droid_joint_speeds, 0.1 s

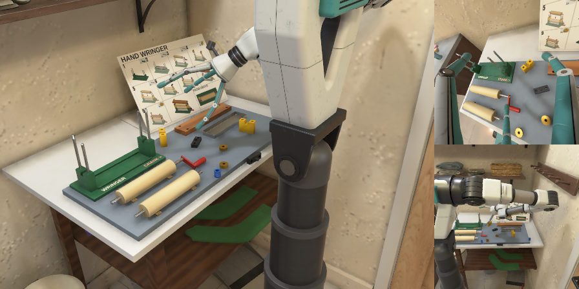R joints 50 78 -93 126 4 -20 -145, 521 -198 206, 62 48 -62, -18 -69 -70, 175, tips 0 -96 200, 83 48 200, -83 48 200. Torso joints 507. Base. Camera -306 624 706, 56 -67 -49, -77 -63 -3

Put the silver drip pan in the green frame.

[-0.08, -0.16, 0.49, -0.36, 0.98, -0.79, -0.13, 0.00, 0.000, 0.000, 0.000, 0.000, 0.000, 0.000, 0.000, 0.000, 0.000, 0.003, 0.000, 0.000, 0.00]
